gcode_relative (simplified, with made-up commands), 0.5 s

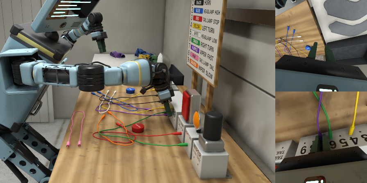R 692 -261 44, 31 1 -95, -2 100 1, 10. L 366 391 218, 22 -14 -96, 51 86 -1, 26. Base. Camera 455 -1464 519, 7 95 -30, 100 -7 3

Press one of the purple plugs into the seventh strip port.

T1 G91 G1 X-14.2 Y0.3 Z-1.1 A0.0 B0.0 C0.0 S0.1
M100 (base) 0.9 0.0 0.1
